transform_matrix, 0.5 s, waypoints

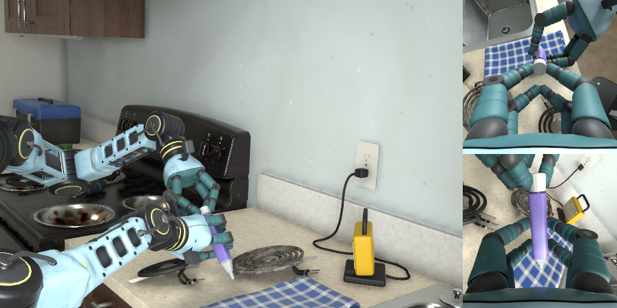R 506 241 131, 40 85 -35, 79 -13 59, 16, tips 19 -17 130, 19 16 130, -19 17 131, -19 -16 130. L 464 293 168, 51 -53 -68, -80 -57 -15, 12, tips 19 14 130, 19 -15 130, -19 -5 130, -19 5 130. Camera 688 -821 514, -15 97 -19, 99 16 4
right matrix: -0.458 0.795 0.398 0.506 0.513 -0.129 0.849 0.241 0.726 0.593 -0.348 0.131; gripper: 0.016; thumb: 0.019 -0.017 0.130; index: 0.019 0.016 0.130; middle: -0.019 0.017 0.131; ring: -0.019 -0.016 0.130
left matrix: 0.308 -0.804 0.508 0.464 -0.622 -0.575 -0.532 0.293 0.720 -0.152 -0.677 0.168; gripper: 0.012; thumb: 0.019 0.014 0.130; index: 0.019 -0.015 0.130; middle: -0.019 -0.005 0.130; ring: -0.019 0.005 0.130

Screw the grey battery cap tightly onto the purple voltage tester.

right matrix: -0.458 0.795 0.398 0.506 0.513 -0.129 0.849 0.241 0.726 0.593 -0.348 0.132; gripper: 0.001; thumb: 0.019 0.009 0.117; index: 0.019 -0.025 0.103; middle: -0.020 -0.026 0.099; ring: -0.019 0.026 0.097
left matrix: -0.161 -0.848 0.505 0.473 -0.831 -0.160 -0.533 0.297 0.533 -0.505 -0.679 0.171; gripper: 0.000; thumb: 0.019 0.000 0.125; index: 0.019 0.007 0.120; middle: -0.019 0.014 0.119; ring: -0.019 -0.014 0.119
